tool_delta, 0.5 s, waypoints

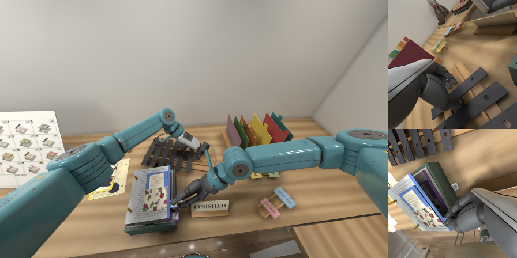R -56 448 148, -90 14 -41, 10 99 11, 0, tips 15 41 124, 22 52 125, 4 53 125. L -9 523 367, 2 100 -1, -98 2 18, 34, tips 15 -22 125, 21 -71 125, 4 -71 125. Base. Head -7 44. Camera 550, 0 69 72, 100 0 0

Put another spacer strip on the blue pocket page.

R500499500500500500500t500499500i500500500m500501500 L500500500500500500488t500493500i500505500m500505500
